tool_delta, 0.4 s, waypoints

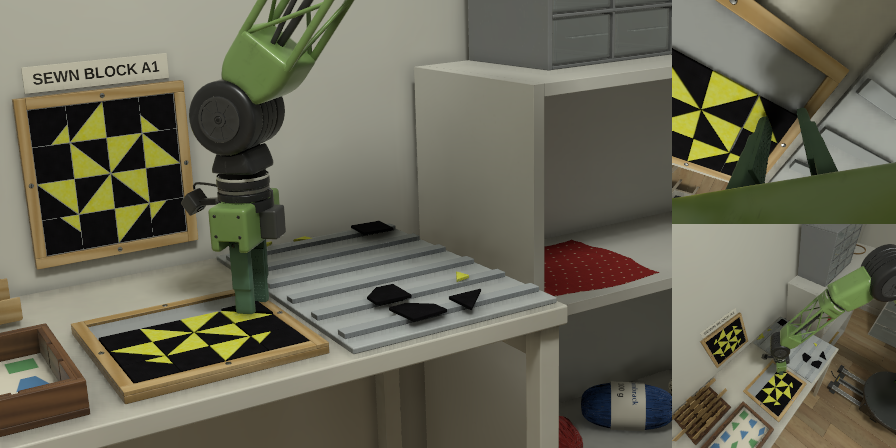R -126 426 1178, 0 100 0, 31 0 95, 34. Base. Camera 442, -1 27 96, 100 5 0

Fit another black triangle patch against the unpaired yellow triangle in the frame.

R500499494500500500515 B500500500
